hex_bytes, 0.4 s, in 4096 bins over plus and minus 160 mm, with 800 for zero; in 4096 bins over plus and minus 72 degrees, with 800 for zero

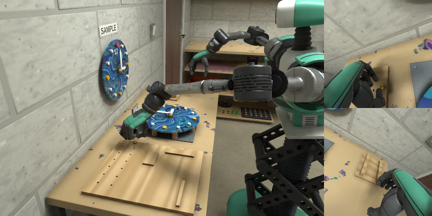R 198 373 1254, 1 100 0, -87 1 50, 60, tips 15 9 124, 21 84 126, 4 85 125, -12 85 121, -28 87 109. L -105 498 786, 0 100 -1, 96 0 28, 8, tips 17 -30 106, 18 -64 108, 6 -44 74, -10 -40 66, -21 -39 60. Base. Camera 528, 0 42 91, 100 0 0

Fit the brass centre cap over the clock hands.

8008008008008008006008008008008008008008008008008008008008008008008067EE91F800800800E7F800800800800800800800800800800800800800800800800800800
